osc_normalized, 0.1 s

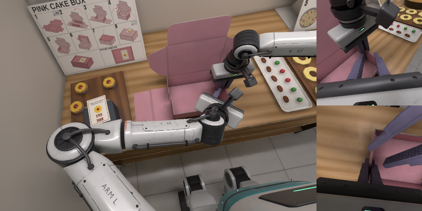R 491 -25 27, 0 -3 -100, 4 100 -2, 6. L 439 -2 96, 58 -53 -61, -67 -74 1, 35. Base. Camera 209 248 627, 41 0 -91, -17 -98 -8

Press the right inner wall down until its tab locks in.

[0.000, 0.000, 0.000, 0.000, 0.000, 0.000, 0.91, 0.000, 0.000, 0.000, 0.000, 0.000, 0.000, 0.45, 0.000, 0.000, 0.000]
